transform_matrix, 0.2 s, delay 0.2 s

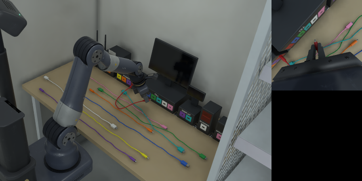R 566 -59 879, 33 -19 -93, -49 -87 0, 11. Base. Camera -528 -834 1969, 62 48 -61, 66 -75 8
matrix: 0.811 -0.486 0.326 0.566 -0.449 -0.874 -0.186 -0.059 0.375 0.004 -0.927 0.879; gripper: 0.011
base: 0.000 0.000 0.000

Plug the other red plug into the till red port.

matrix: 0.929 -0.051 0.367 0.585 -0.046 -0.999 -0.021 0.025 0.367 0.003 -0.930 0.865; gripper: 0.008
